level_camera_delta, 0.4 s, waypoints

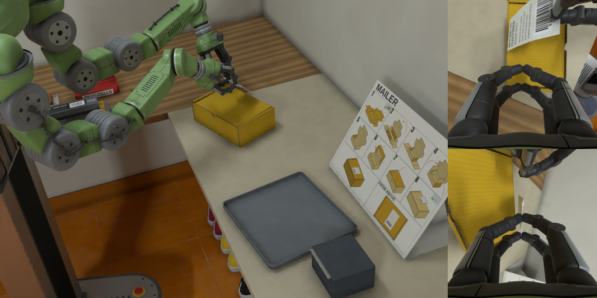R -74 950 1667, 59 62 52, 46 -79 41, 0, tips 18 -6 146, 18 6 146, -18 3 144, -18 -9 146. L -106 984 1781, 30 88 -36, -77 0 -64, 0, tips 19 7 145, 18 -6 145, -18 -8 145, -18 5 144. Base. Camera 1134, -6 59 81, 99 10 0

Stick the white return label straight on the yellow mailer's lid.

R500502499499499499500t500509495i500487494m500493496r500506497 L500501500500500500502t500503502i500499502m500498502r500503502 B500500500
